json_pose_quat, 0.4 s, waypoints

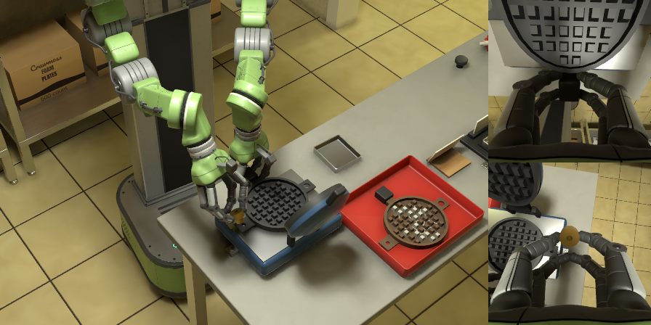R 600 -152 178, 51 14 -85, 32 -95 3, 22, tips 18 -19 146, 18 19 147, -18 6 142, -18 -5 142. L 464 -28 90, 3 2 -100, 16 -99 -1, 17, tips 18 16 145, 18 -17 145, -18 -21 146, -18 20 145. Base. Camera 1474 -600 1390, -60 33 -73, 48 88 0
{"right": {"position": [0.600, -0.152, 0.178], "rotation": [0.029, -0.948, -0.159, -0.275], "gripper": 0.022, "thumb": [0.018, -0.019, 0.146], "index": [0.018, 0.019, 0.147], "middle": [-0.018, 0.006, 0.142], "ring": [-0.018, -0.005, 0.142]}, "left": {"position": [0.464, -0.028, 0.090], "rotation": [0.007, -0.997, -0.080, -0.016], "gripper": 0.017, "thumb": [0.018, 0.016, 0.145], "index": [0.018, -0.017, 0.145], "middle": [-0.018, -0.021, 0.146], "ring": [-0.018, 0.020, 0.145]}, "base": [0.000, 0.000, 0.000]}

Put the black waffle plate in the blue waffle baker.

{"right": {"position": [0.599, -0.152, 0.178], "rotation": [0.028, -0.948, -0.159, -0.276], "gripper": 0.007, "thumb": [0.018, 0.000, 0.138], "index": [0.020, -0.007, 0.136], "middle": [-0.018, -0.004, 0.137], "ring": [-0.018, 0.006, 0.137]}, "left": {"position": [0.463, -0.029, 0.080], "rotation": [0.007, -0.997, -0.080, -0.023], "gripper": 0.002, "thumb": [0.018, -0.013, 0.129], "index": [0.018, 0.025, 0.117], "middle": [-0.018, 0.026, 0.115], "ring": [-0.018, -0.025, 0.116]}}
